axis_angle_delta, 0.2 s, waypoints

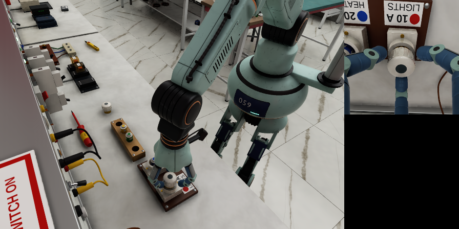R 581 0 81, 0 -1 -100, 70 71 -1, 43, tips 0 -30 146, 26 15 146, -25 14 147. Base. Camera 856 199 607, -60 -45 -67, -64 77 5

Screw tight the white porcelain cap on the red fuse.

position: -0.1 0.1 0.0; rotation: 0.00 0.00 1.00 26.5; gripper: 4.3; thumb: 0.0 0.0 0.0; index: 0.0 0.0 0.0; middle: 0.0 0.0 0.0
